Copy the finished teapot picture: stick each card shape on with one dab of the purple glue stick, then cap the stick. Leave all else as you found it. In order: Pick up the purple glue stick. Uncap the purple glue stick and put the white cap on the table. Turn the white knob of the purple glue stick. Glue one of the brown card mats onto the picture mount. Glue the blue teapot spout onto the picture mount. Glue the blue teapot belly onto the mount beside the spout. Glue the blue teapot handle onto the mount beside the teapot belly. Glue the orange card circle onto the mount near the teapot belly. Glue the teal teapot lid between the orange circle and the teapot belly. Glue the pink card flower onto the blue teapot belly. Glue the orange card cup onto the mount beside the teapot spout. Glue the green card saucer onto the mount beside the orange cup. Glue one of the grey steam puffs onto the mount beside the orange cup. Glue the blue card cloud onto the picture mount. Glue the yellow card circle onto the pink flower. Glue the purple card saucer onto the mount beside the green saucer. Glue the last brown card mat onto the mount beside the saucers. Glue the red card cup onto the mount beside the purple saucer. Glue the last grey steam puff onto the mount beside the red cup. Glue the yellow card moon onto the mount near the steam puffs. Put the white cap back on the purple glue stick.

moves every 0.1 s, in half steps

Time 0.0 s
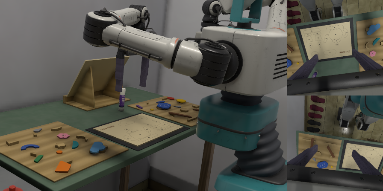C514 R565564600500600500439500420128e636480620 L495575565500600500439500420128e471518495

hold
B504500500
B514500500
B521500500
B519500500
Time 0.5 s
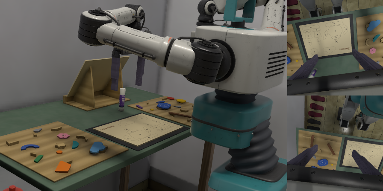C514 R560564604500600500440500420128e632480623 L489576569500600500439500420128e467518498

hold
hold
hold
hold
hold
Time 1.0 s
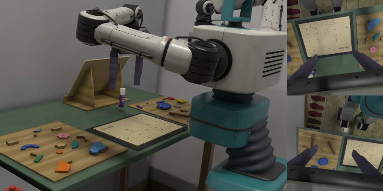C514 R559564605500600500440500420128e630480625 L489576570500600500439500420128e466518499

hold
hold
hold
R499498504501504502500
R500494513501510502500
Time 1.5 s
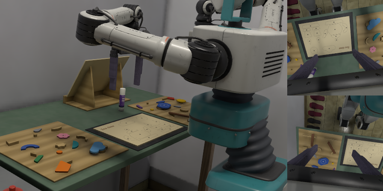C514 R559564605499600500438499422128e630480625 L489575570500600500439500420128e466518499

R500490519499518504500
R501486525500522506500
R501484532500528506500
R502482535498534507500
R504478541497538510500e538514493
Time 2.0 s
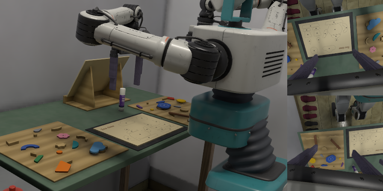C514 R560559614492600500419494441128e637483625 L489575570500600500439500420128e465518499

R507476544498542511500
R511476547496546512500
R512478551491550512500
R515480552490554512500
R517482551488556513500
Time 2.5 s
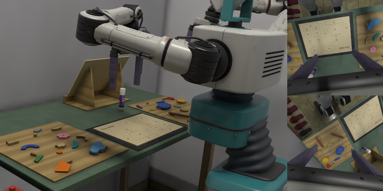C514 R563553627480598499403480486128e650492624 L489575570500600500439500420128e465518499

R518484549483556512500
R519490546479558512500
R518496544477558513500
R512500540474556511500e524554506
R508506535471554508500e513556512
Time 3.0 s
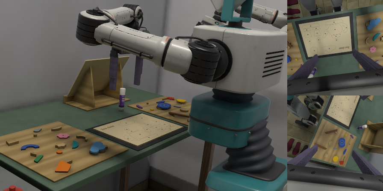C514 R568551640465593491415472544128e660508625 L489575570500600500439500420128e465518499

R505512532468552505500e504562518
R499516526467550503500e495562521
R490518520466546500500e486564526
R482518515465542498500e477558530
R474520510466540493500e467554531
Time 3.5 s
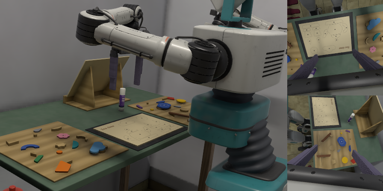C514 R565556646457588478445494583128e658525632 L489575570500600500439500420128e465518499

R468520505469536490500e457550533
R463516503470534487500e450538533 Le502498499
R460512500473532484500e446524532
R456508495475530479500e437514531 Le500500500
R455506493479528478500e436504529
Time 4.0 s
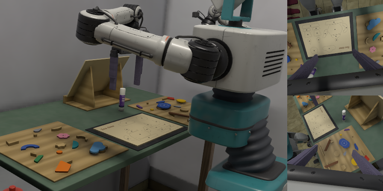C514 R554560645462587467474524593128e644534641 L489576570500600500439500420128e465518499

R457500494485528476500e437494525 Le500502500
R460496495490526474500e437484521 Le500504500
R463490497495526474500e438476518 Le499504498
R466486500499528475500e445470512
R471484502504528475500e448464508
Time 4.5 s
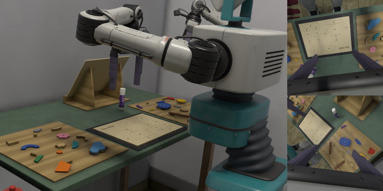C514 R544557645476592469506533594128e626529646 L489575570500600500439500420128e465518499

R475480503508526476500e453460504
R479478507511528477500e458458500
R484476508511528479500e461456497
R489472510512526481500e464454494
R491470512514526484500e468456493
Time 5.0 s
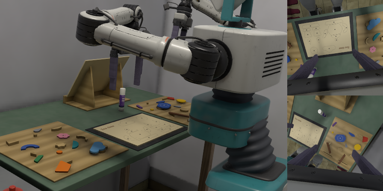C514 R539551647490598484537519591128e614517647 L489575570500600500439500420128e465518499

R493472511514526486500e473458491
R495474510513522489500e480462490
R498474511512520491500e484466491
R500478511512518491500e486470490
R501482508511516494500e488476491
